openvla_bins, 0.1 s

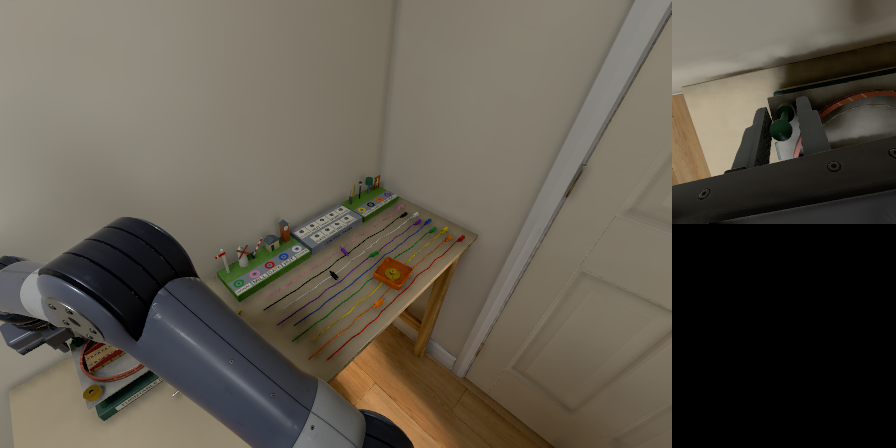R -536 237 613, -20 65 73, 66 -46 59, 26. Base. Camera 1428, 0 -79 -62

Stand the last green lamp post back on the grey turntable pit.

128 122 123 128 128 128 60 128 128 128
